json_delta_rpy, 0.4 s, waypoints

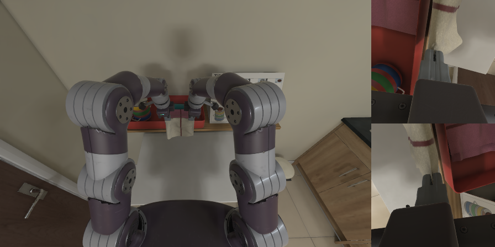R 517 -30 502, 23 10 -97, 97 -1 23, 3. L 514 91 504, 23 -7 -97, -97 -1 -23, 2. Base. Head 0 48. Camera 20 0 1010, 67 0 -74, 0 -100 0

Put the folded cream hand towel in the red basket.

{"right": {"position": {"x": 125.0, "y": -0.2, "z": -94.2}, "rotation": {"roll": -0.9, "pitch": -1.2, "yaw": -0.2}, "grip": 0.02}, "left": {"position": {"x": 124.9, "y": 0.0, "z": -95.5}, "rotation": {"roll": 0.2, "pitch": -1.1, "yaw": 0.0}, "grip": 0.00}}
